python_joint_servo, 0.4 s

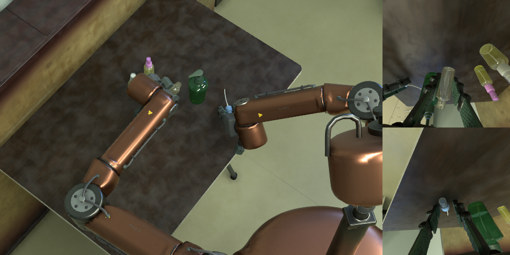R joints 110 24 -106 86 -125 57 -79, 705 77 774, 69 6 -72, -9 100 0, 37. L joints 63 66 -48 101 79 -63 -16, 753 263 835, 40 -34 -85, 84 51 19, 28. Torso joints 264. Camera -237 411 2587, 44 -10 -89, -14 -99 4
right.servo_j([1.927, 0.413, -1.845, 1.499, -2.188, 1.000, -1.386])
right.gripper.move(0.037)
left.servo_j([1.092, 1.151, -0.837, 1.759, 1.373, -1.098, -0.280])
left.gripper.move(0.028)
torso.move(0.264)

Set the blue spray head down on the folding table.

right.servo_j([1.938, 0.420, -1.840, 1.510, -2.178, 1.006, -1.390])
left.gripper.move(0.000)
